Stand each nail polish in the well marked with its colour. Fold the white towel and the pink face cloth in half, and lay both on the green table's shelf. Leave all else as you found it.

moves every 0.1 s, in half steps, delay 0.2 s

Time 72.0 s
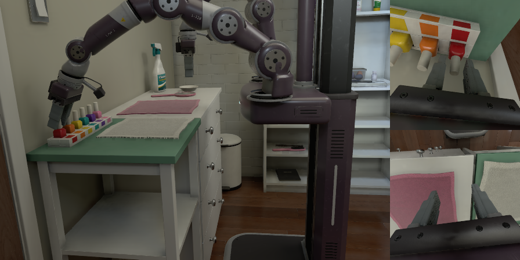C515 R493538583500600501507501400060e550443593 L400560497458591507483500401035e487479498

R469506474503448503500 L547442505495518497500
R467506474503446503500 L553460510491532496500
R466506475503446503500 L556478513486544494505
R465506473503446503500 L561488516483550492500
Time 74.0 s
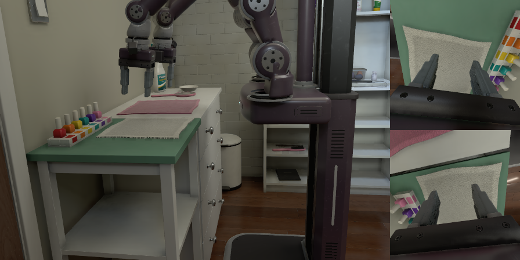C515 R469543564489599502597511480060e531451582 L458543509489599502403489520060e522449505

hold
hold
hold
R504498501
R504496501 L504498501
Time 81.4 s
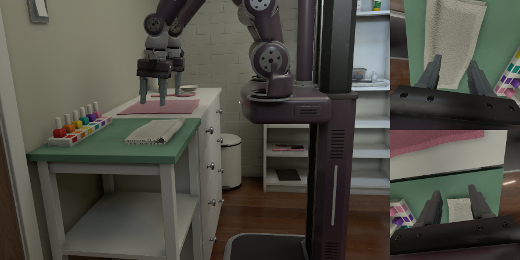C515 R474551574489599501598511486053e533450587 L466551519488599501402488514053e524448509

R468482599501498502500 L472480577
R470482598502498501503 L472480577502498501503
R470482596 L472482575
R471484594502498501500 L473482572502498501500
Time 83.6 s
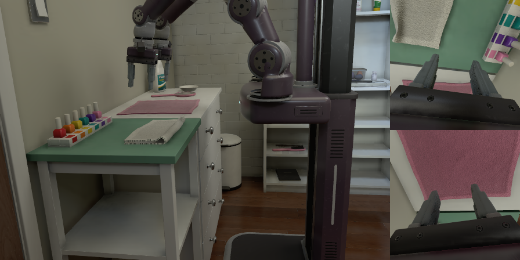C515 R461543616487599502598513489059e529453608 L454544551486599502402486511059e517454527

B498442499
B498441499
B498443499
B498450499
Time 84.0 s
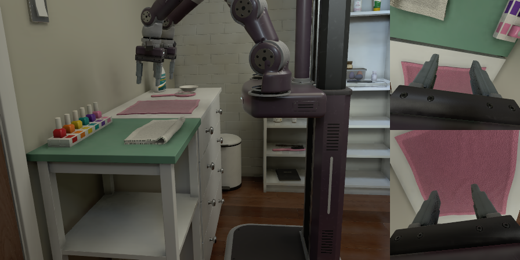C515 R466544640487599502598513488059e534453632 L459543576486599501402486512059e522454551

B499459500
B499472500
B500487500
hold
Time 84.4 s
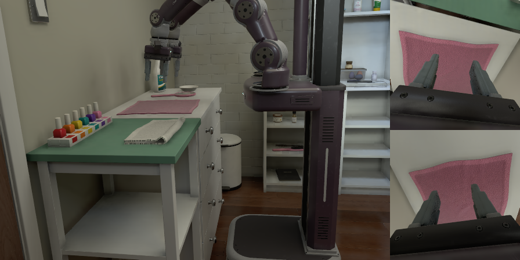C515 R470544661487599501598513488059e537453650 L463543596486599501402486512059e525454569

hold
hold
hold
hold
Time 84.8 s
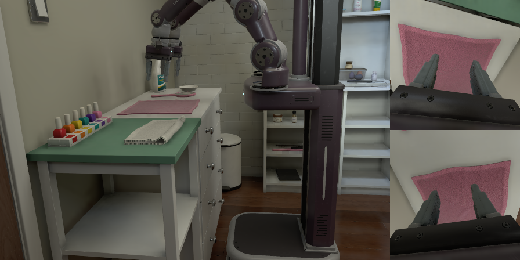C515 R470543661487599502598513488059e537453650 L462544596486599502402486512059e525454569

hold
hold
R498518494499500498500 L499518498499500498500
R495542491500500494500 L496542501500500494500
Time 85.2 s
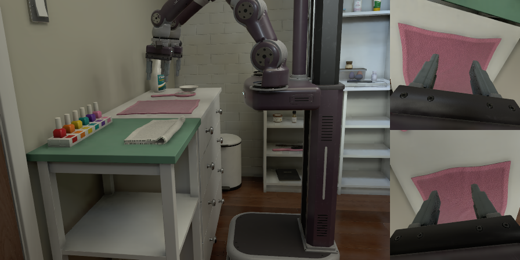C515 R470544662487599502598513488059e537453650 L463543597486599501402486512059e525454569

R488564489499498490500 L493566504499498490500
R487580485499498488500 L491580505499498488500
R487584485499498488500 L493586504498498486500
R490578486499500488500 L495580504500500487500
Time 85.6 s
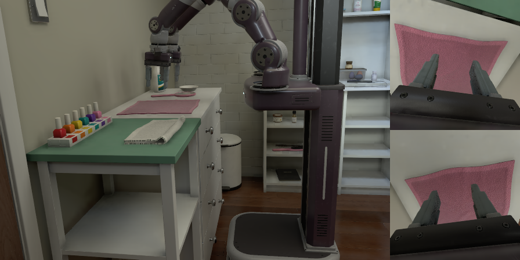C515 R468554660492600501599508489059e527460651 L461554598492600500401492511059e517461573

R495562491 L496564501500500494500
R498544494499500498500 L498548501499500498500
R501532498 L502536499
R502526499 L502530499
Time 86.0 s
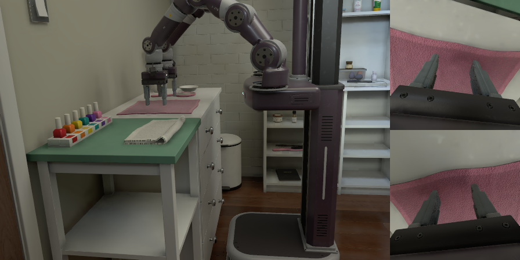C515 R466570657500600500599500489059e518469651 L460570599500600500401500511059e509470576

R500514500 L500516500
R502504499500500500490 L502506499500500500490
R502504499500500500490 L500506500500500500490
R502504499500500500490 L500504500500498500490
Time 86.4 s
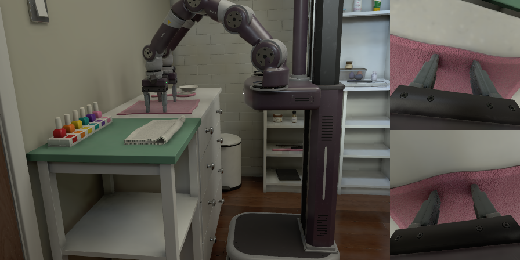C515 R466574657500600500599500489056e517471651 L460575599500600500401500511059e507472577

R502504499500500500490 L501504498500498500490
R502504499500500500490 L501506498500500500490
R502504499500500500490 L502504499500500500490
R502504499499500498490 L502504499500500500490
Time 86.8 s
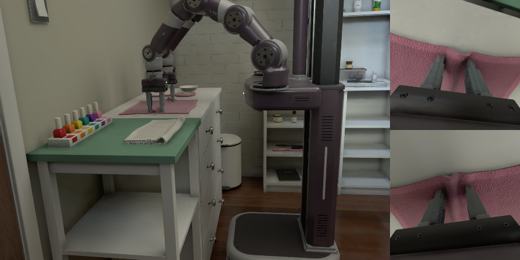C515 R466574657499600500599501489030e517471651 L460575599500600500401500510032e507472577

R502504499499500498490 L502506499500500500490
R502504499500500500490 L504506499500500500490
R502504499500500500490 L504504499500500500490
R504504499500500500495 L503504497499500498494
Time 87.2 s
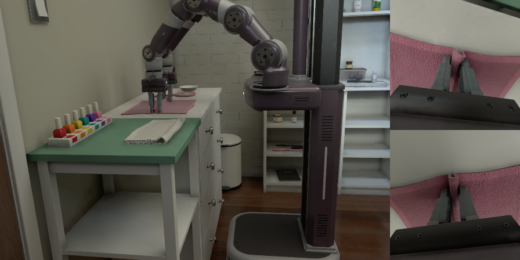C515 R466574657500600500599500489011e517471651 L459575599499600500401499510013e507472577

R504504499500500500495 L501506498499500498494
R504506499
hold
hold
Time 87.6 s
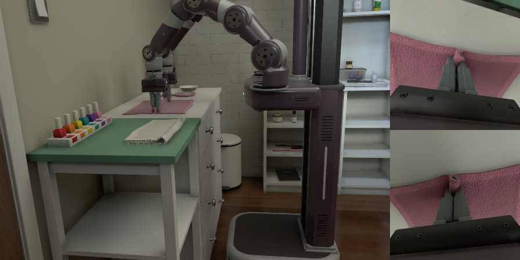C515 R466574657499600500599501489006e517471651 L460575599500600500401500510008e507472577

R500480500501500502500 L498480499501500504500
R494452500500500508500 L494452500501500510500
R490424501502500514490 L492426500502500514500
R490410501503500516500 L490410501503500516500
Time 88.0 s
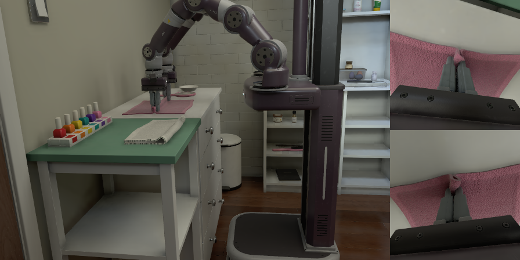C515 R465570657497600500599503489006e520468651 L458571599497600500401497510008e509469576

R487406500503500516500 L487406500501500516500
R484406501503500516500 L485406500501500516500
R484408501501500516500 L485408500503500516500
R490418501501500516500 L492418500503500516500
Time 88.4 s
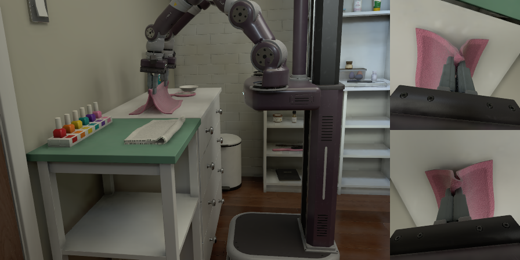C515 R462550657485599502598516490005e529458649 L456551599484599502402484510008e518459572

R514462498 L516464497
R540512495501500502500 L540512495500500500500
R554542493501500496500 L552542493498500494500
R556552492500500494500 L557552494498500494500
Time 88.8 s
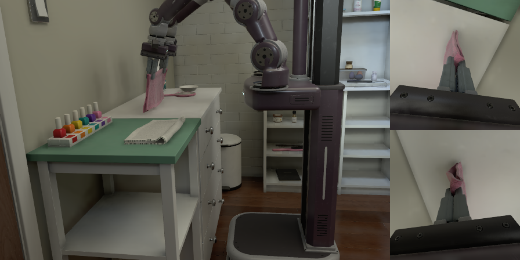C515 R464542657478597502597522490005e537453649 L458543599478597503403478510008e525454570

R558554493498500492500 L558554493498500494500
R558552493498500494500 L558554493500500494500
R558552493500500494500 L556554492500500492500
R556552492500500494500 L556554492500500492500
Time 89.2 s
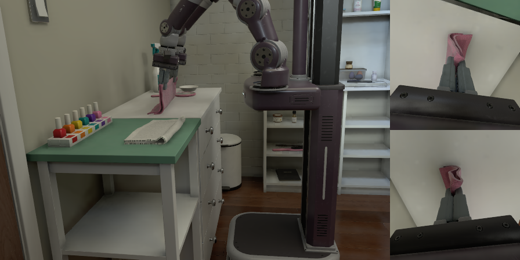C515 R476554656482598502598518489005e539452648 L470555598482598502402482510008e527454571

R556554492498500492500 L557554494500500494500
R556552492498500494500 L557552494500500494500
R552548493500500494500 L552548493498500494500
R544540493500498494515 L544540493498500494512
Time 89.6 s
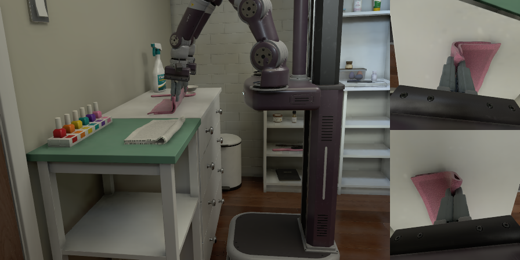C515 R488566655487599501599513489005e538454649 L482567596487599502401487511008e527456573

R526522497 L526522497
R512504499500500500524 L510506497502500499524
R502498499
R501496498 L502496499500500500500
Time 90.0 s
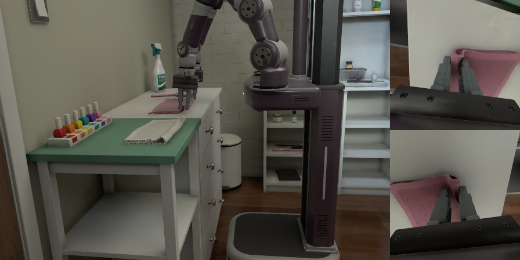C515 R494571654489599501599511490040e536455649 L488572596489599501401489511040e526457574

R502480499 L500478500
R499458498 L501458498
R499438488500504500500 L500438487500496500500
R497430476499510498500 L499430475500490500503
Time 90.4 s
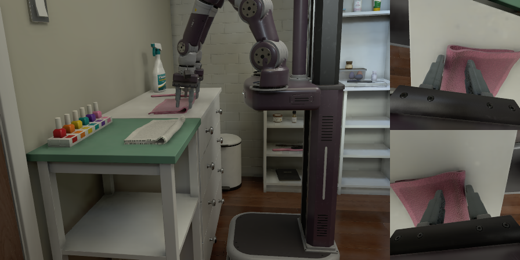C515 R494567654489599501599511490040e539453648 L488568595489599501401489511040e529455573

R494446464498526499500 L497446461501474498500
R491466455496544499503 L494466452503458495500
R488480445494552500500 L492480444501450496500
R488486439494552500500 L492486438501450498500
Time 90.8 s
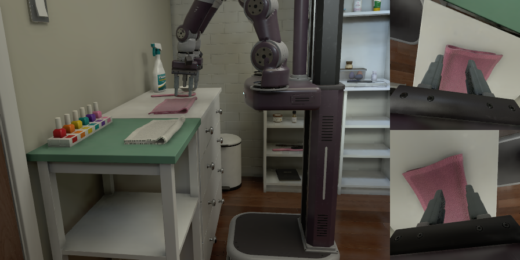C515 R493556647490599502595510471043e546449644 L487557588491600501401491492043e535450565

R488490437496552499500 L493488433501450498500
R487490435496552501504 L492488431501448496504
R489490434494552502500 L492488431501448496500
R489490434494554500500 L493488433501450498500
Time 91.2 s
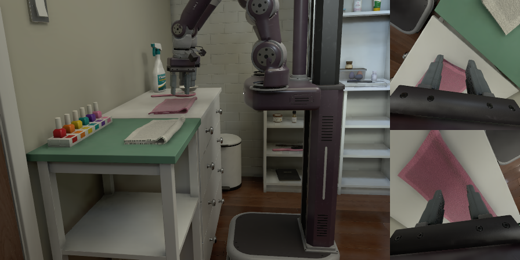C515 R490553634491600503577509436047e545449639 L485554574493600499411494456047e536448559

R487490435494554500500 L493488433501450498500
R487490435494552500503 L493488433501448498504
R488490437494552502500 L493490433501448498500
R488490437494554502500 L493488433501450496500
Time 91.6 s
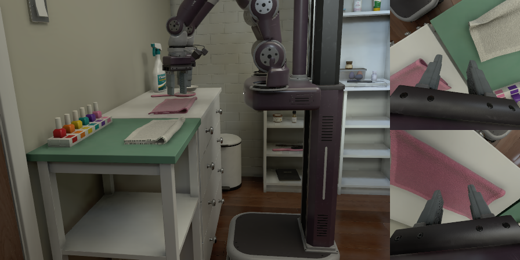C515 R487551619492600502546506411050e543451633 L484552560496600499433497425051e536447554

R490490436492552500500 L493488433501450496500
R490490436492550500504 L492488436499450498503
R490490443494548502500 L493490442499454498500
R493492454496540501500 L494492452501462498500
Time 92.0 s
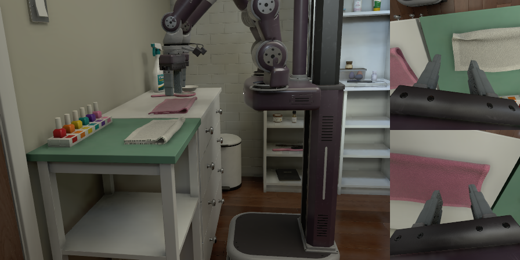C515 R484549605493600501509502400054e540453627 L482549546499600500465500406054e535447549

R497496474496524501500 L498494471499478498500
R500498492 L501496489
L502498499498498501500
hold
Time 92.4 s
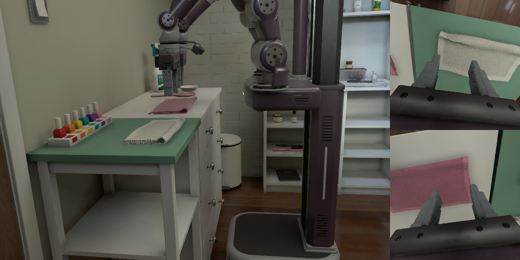C515 R483549599493600501489500401054e539454624 L481548539500600500483500401054e534448546

hold
hold
L501498504
R501498504
hold
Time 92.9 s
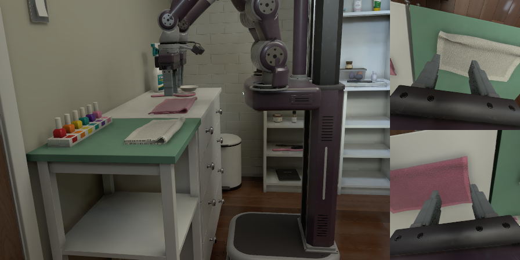C515 R483548599493600501489500401054e539454624 L481549539500600500483500401054e534448546

L502496501
hold
hold
R495514497501500498503 L496516509498502501503
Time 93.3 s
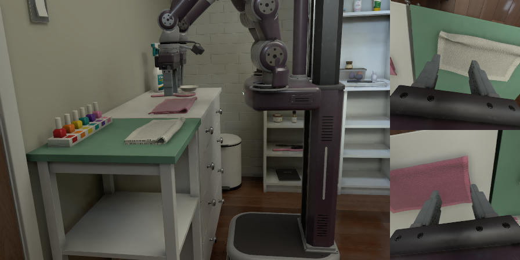C515 R483548599493600501489500401054e539454624 L481548539500600500483500401054e535448547

R484534494505500494506 L491536519496502501506
R472554489507502494500 L484556525494504502500
R467566487508504491503 L482568530492504502510
R469568488508502491500 L484570530490504503500
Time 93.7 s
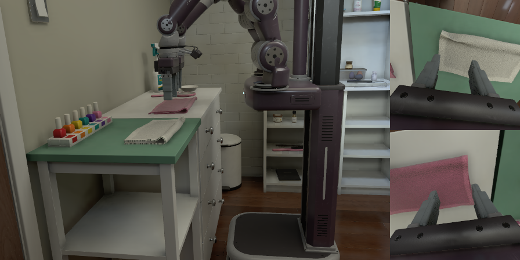C515 R479555598496600504489503401060e533460621 L479556542500600497482497402054e529450548

R474562491507502494500 L487564527492504502500
R486550494 L493552519
R493542498 L499540511499502502500
R499536498 L502534506
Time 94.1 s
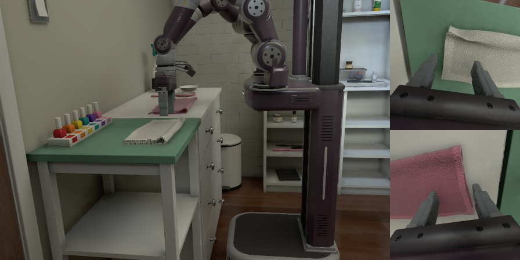C515 R473569595502600509487509401063e523471616 L475570547499600492479492402064e519457551

R502530501 L502530501
R502516501 L502518501500500500500
R501510504502500499487 L502508499500500500486
R502510508504500499500 L500508494496500499500
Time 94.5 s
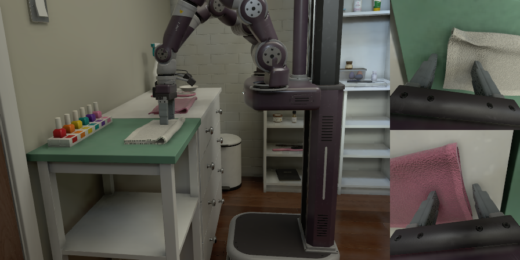C515 R473574595501600508487508401063e521474615 L475575548498600492479492403064e515460552

R503508516508500498483 L499508488494500502483
R505508524510500497500 L497508482490500503500
R502508522512500499490 L497508482488500501490
R504508522516500497490 L498508478486500502490
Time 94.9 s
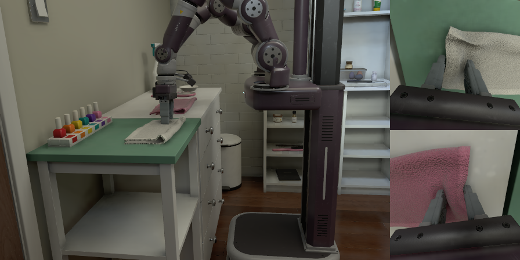C515 R473574597502599511487511401036e520475614 L475575547497599488479488403037e515460552

R504508520516500497490 L496508478486500502490
R504508522512500499490 L496508478490500501490
R505508524508498498490 L497506482494500502491
R504506520504498499490 L498504486496500501491
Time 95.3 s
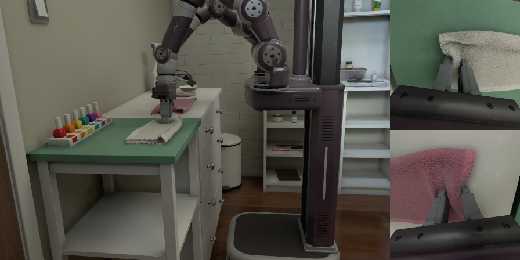C515 R474573599502598519487519403028e520476614 L474575543496598481479481404017e515461553

R502506514 L498504492498500501494
L499506496498500501494
R502506506504500499490 L499506496498500501494
R501506504504500499490 L499506496500500500494
